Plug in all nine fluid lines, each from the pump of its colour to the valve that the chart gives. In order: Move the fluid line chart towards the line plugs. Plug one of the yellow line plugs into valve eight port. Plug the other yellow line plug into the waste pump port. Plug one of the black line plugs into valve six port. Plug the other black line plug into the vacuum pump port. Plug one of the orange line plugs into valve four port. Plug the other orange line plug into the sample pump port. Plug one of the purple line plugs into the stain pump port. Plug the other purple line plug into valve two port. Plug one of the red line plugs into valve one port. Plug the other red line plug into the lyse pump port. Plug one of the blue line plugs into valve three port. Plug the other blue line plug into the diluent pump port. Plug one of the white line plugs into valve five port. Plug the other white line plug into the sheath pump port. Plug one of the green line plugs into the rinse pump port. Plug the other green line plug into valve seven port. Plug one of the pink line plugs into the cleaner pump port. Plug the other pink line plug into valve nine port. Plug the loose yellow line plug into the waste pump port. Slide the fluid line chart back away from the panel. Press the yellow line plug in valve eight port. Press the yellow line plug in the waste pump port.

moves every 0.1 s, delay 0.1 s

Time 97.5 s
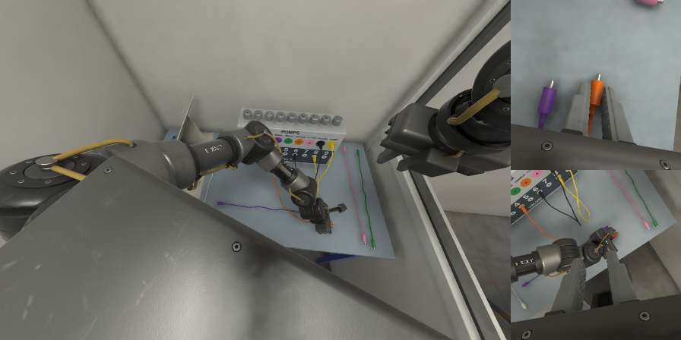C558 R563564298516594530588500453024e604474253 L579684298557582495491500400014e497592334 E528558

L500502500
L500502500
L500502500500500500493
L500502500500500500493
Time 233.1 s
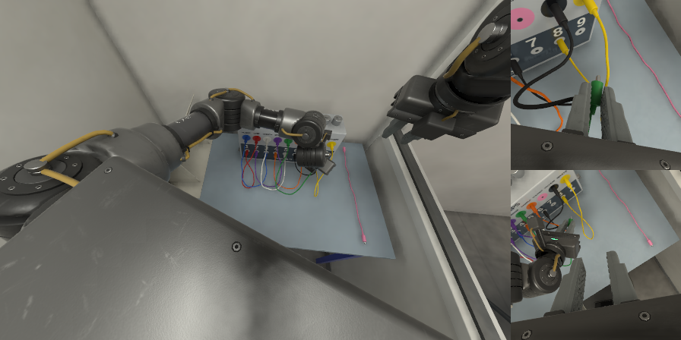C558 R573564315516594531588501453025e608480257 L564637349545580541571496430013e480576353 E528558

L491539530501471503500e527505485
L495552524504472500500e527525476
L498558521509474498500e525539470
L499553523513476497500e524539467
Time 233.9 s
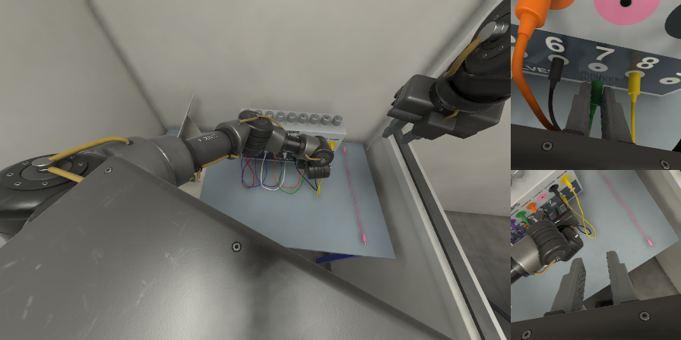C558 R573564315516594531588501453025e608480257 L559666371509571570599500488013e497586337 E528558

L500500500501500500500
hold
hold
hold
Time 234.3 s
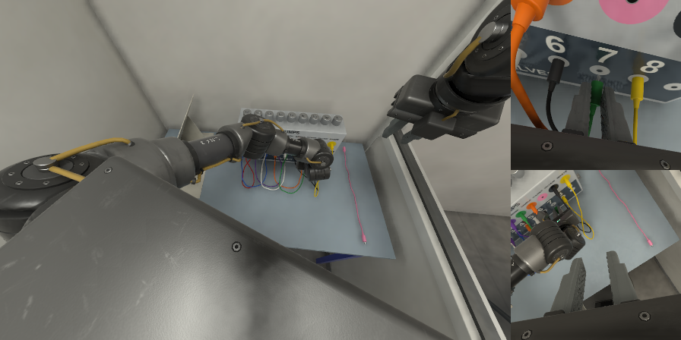C558 R573564315516594531588501453025e608480257 L560667372508569572599500490013e498587336 E528558

L500500500
L500501502
L500501504
L501500505
L500500506
L500500506
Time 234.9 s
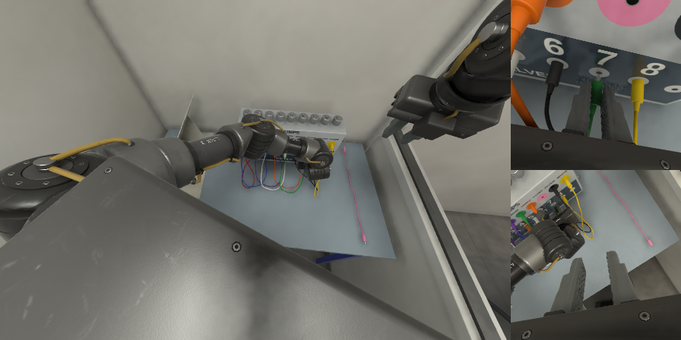C558 R573564315516594531588501453025e608480257 L560667374508569572599500489013e498587336 E528558

L500500506
L501500507
L501500508
L501500510
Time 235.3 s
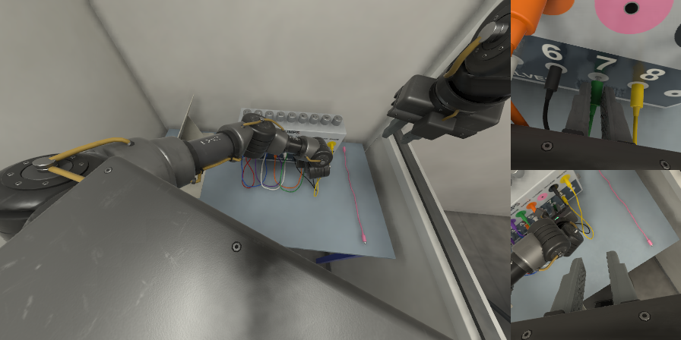C558 R573564315516594531588501453025e608480258 L560667375508570571599500489013e498587337 E528558

L501500511
L501500512
L501500513
L501500514
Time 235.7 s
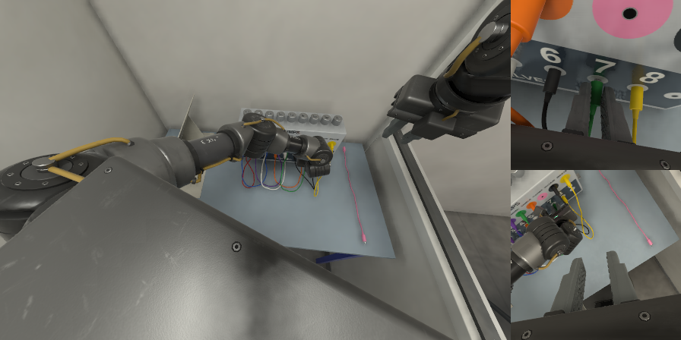C558 R573564315516594531588501453025e608480258 L560667377508570571599500489013e499586337 E528558

L501500514
L501500516
L501500517
L501503503500500500500
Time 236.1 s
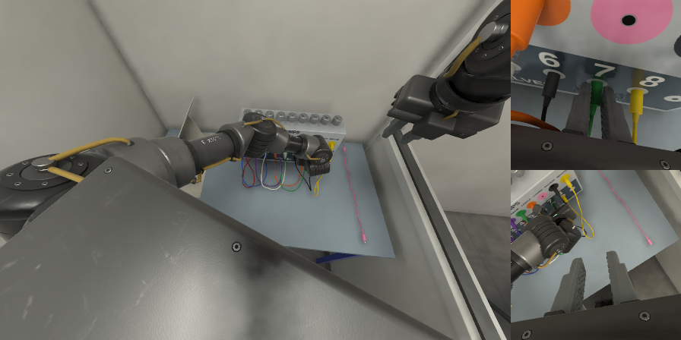C558 R573563315516594531588501453025e608480259 L561667378508570571599500489013e499586338 E528558

L500502503
hold
L500502503500500499500
hold
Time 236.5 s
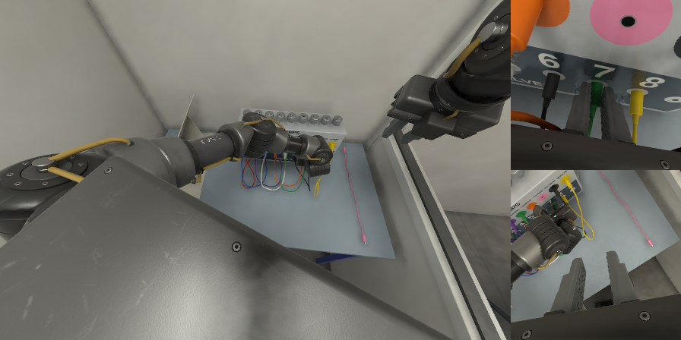C558 R573564315516594531588501453025e608480257 L560667377507570571599501489013e499586336 E528558

hold
L499500501500499500500
L499500498
hold
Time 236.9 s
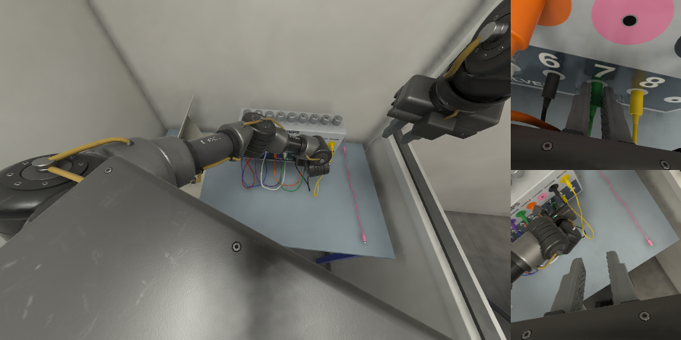C558 R573564315516594531588501453025e608480258 L560667377508569571599500489013e498586337 E528558

hold
hold
hold
hold
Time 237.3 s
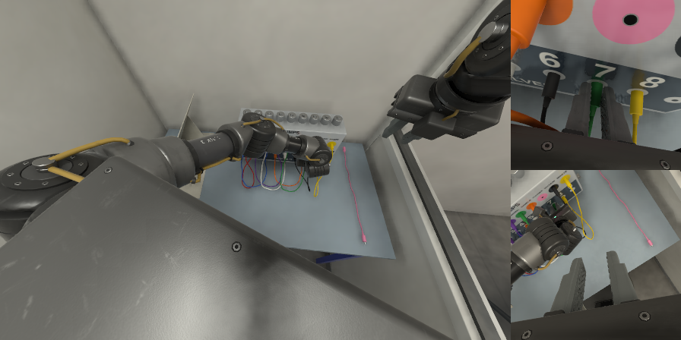C558 R573564315516594531588501453025e608480257 L560667377508569572599500489013e498586336 E528558

L500500500500500500500
hold
hold
hold
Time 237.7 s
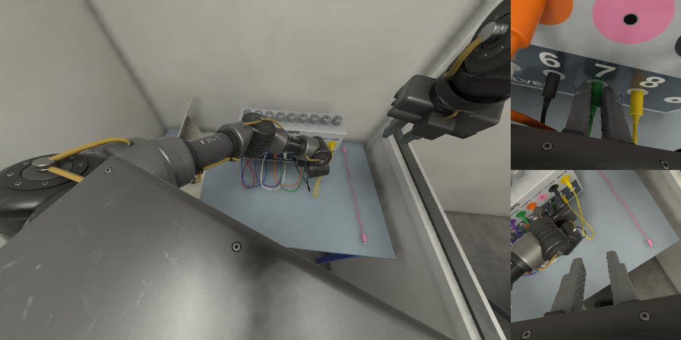C558 R573564315516594531588501453025e608480257 L560667377508569572599500489013e498586336 E528558

L500500500
hold
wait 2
L500500500500500500512
hold
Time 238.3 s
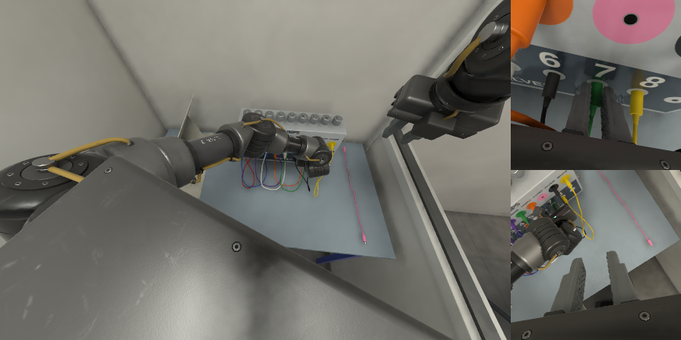C558 R573564315516594531588501453025e608480257 L560667377508569572599500489013e498586336 E528558

hold
hold
R501501500500501500500 L499499499
R505508500501505499500 L498493494499500500500
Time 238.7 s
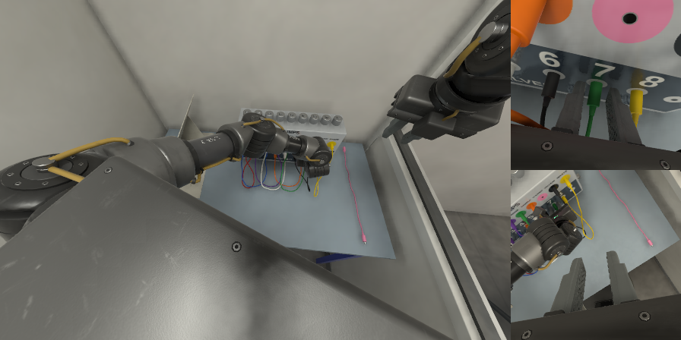C558 R573564315516594531588501453025e608480257 L560667377508569572599500489025e498586337 E528558

R510516500501512499500 L498486488
R517529499502520498500e491505515 L499479485497504500500
R522538499502527497500e485506521 L499475483494508500500
R525545497502532497500e485514528 L498470479490514500500
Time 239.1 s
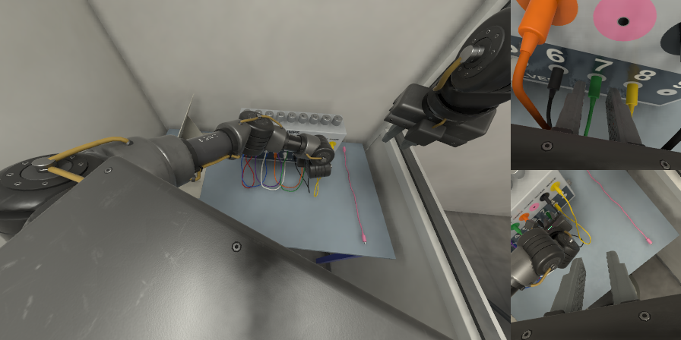C558 R576570314521593529580500440025e606482260 L560662372509570571599499488025e496585339 E528558

R525546497502533497500e490523532 L497466474486518501500
R525548495501534497500 L494460474484519504500e482467525
R524548494501534497500 L490457478484517506500e487453525
R523549491501535497500e487528530 L479461485486515503500e475447529
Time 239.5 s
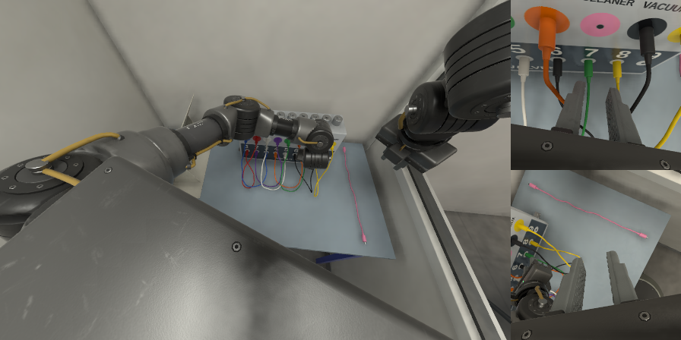C558 R587588313536591518547499412025e603489272 L559649363522581555594497467025e488578348 E528558

R522549490501535497500e488530528 L466470491488513500500e458450531
R518548489500535497500e494536526 L450482495492511499500e444462529
R515548489500535497500e502544523 L440490495495509500500e441478522
R515550488500535497500e505547520 L434498495499506503500e449480516
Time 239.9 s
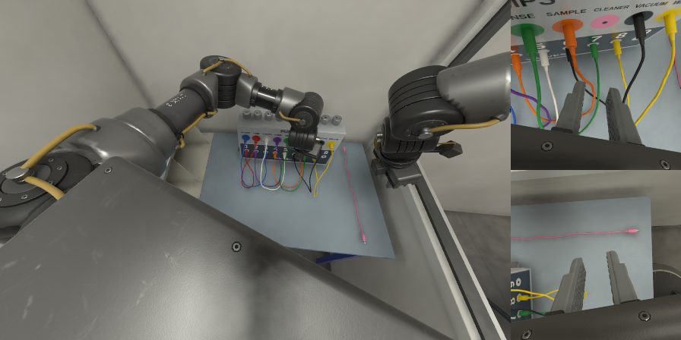C558 R595607310544590500501499400025e598502284 L547637359530588538587492451025e474559359 E528558

R516551487500535497500 L433501494500503505500e458478510
R516551486500535498500 L432503495500499507500e464475507
R515550485499534498500 L432505497498496507500e461481505
R513549485499535498500 L432504499496495506500
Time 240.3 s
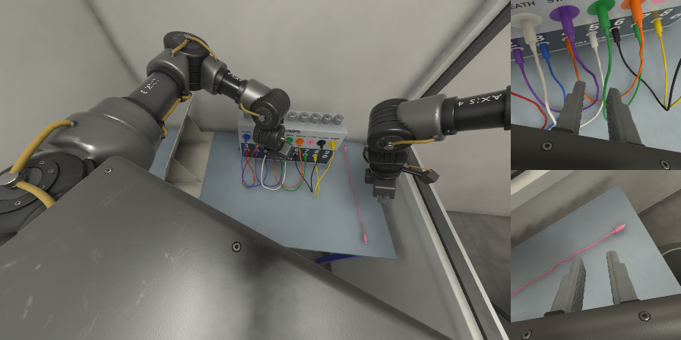C558 R601626305542588478454499411025e601521290 L521635357527589536584496447025e456550364 E528558

R511552485498535498511 L436507500494495506500
R510549486499534498500 L451504502495496505500
R511550485498534499500 L468503501496497504500
R512551483498534499500 L485501500
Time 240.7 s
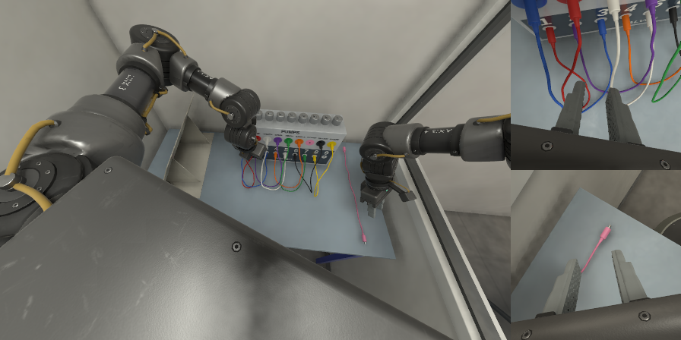C558 R606647299529586458418500443036e606542291 L497638357519593532588499452025e439548365 E528558

R512550482497534499500
R510548481496533499500
R507543483496531499500
R504532487497523499500
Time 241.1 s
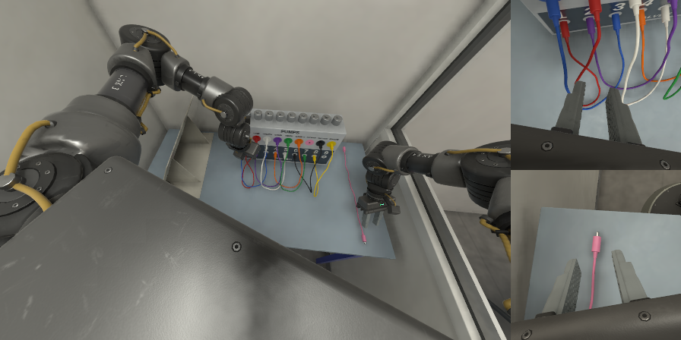C558 R610667292507584446401499486036e608563288 L493638357516594531588500453025e434548365 E528558

R503520491498515499500
R502509496500507500500
hold
hold
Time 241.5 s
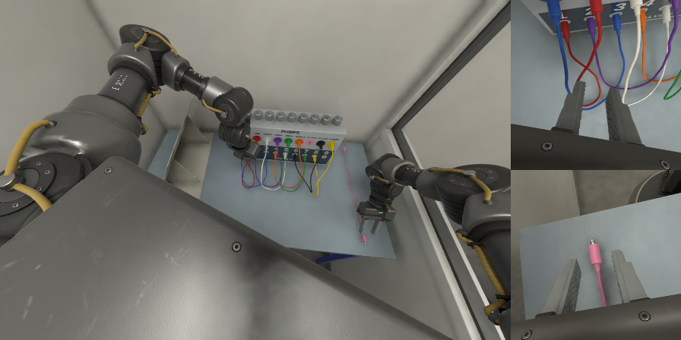C558 R612676288494582443400500510036e608574285 L493638357516594531588500453025e434548364 E528558

R499500500500500500500
hold
R500500500500500500485
R501504497
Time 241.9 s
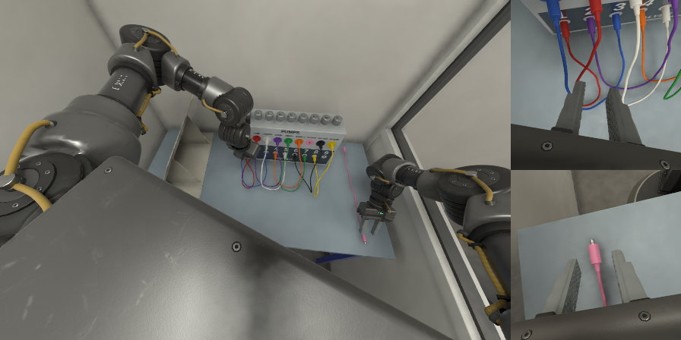C558 R611676288494582443401500510036e608574285 L493638357516594531588500453025e434548364 E528558

R501511493
R500516490
R500516492e497510499
R501513496
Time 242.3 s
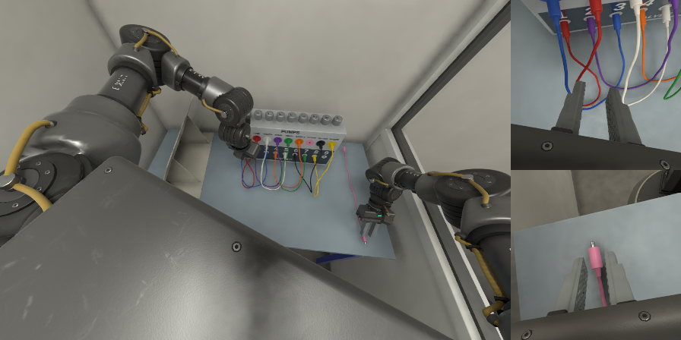C558 R612680286494582443401500510021e608577284 L493638357516594531588500453025e434548364 E528558

R500510499
R500507500
R499505500e496510499
R500503500
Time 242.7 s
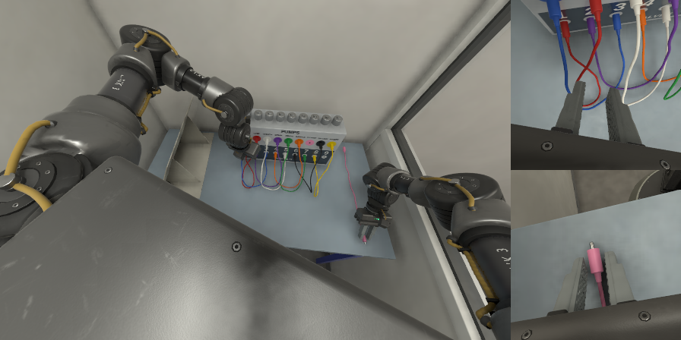C558 R612684285494582443401500510021e606580283 L493638357516594531588500453025e435548364 E528558

hold
hold
R500502499500500500479
hold
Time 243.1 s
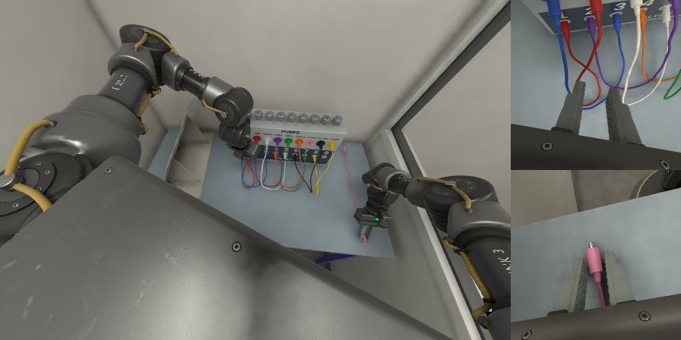C558 R612685285494582443401500510021e606582283 L493638357516594531588500453025e435548365 E528558

hold
R501502499
hold
hold
R501494499501494500500
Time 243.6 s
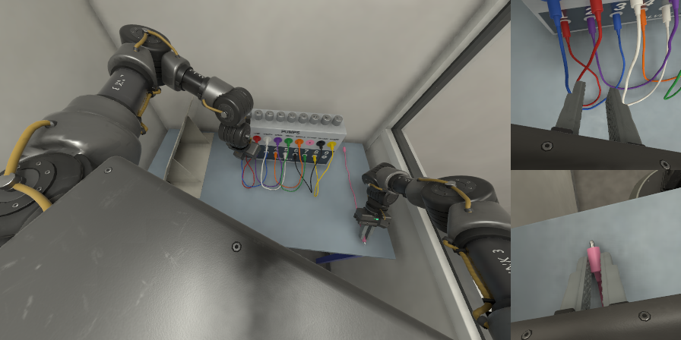C558 R612685285494582443401500510012e606582283 L493638357516594531588500453025e435548364 E528558

R500484499501488500500
R497470500502479501500
R491461499502473501500 L500500499
R482457498503469502500
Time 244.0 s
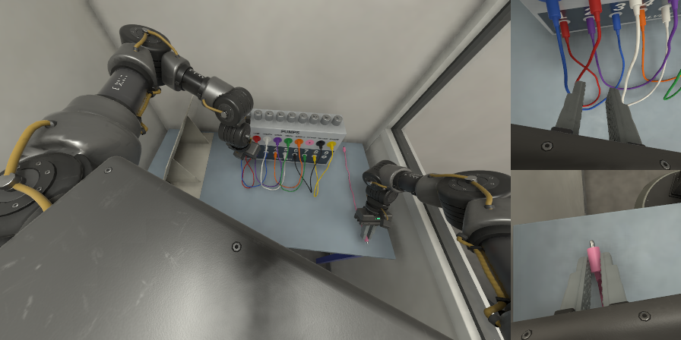C558 R611679285502583444400500495012e610575283 L493638357516594531588500453025e434548364 E528558

R475458496503468502500e505457507
R469460495503468504500e498458509
R466461493503468504500
R462461492503467504500
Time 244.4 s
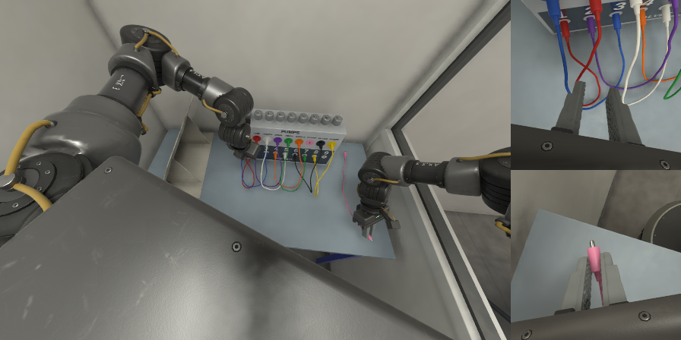C558 R603663284522586454411498454012e613558286 L493639357516594531588500453025e435548364 E528558

R460461492502467504500e476464518
R459460495501467504500e462460521
R459460499500466503500e455458522
R462463511499466501500e445458521
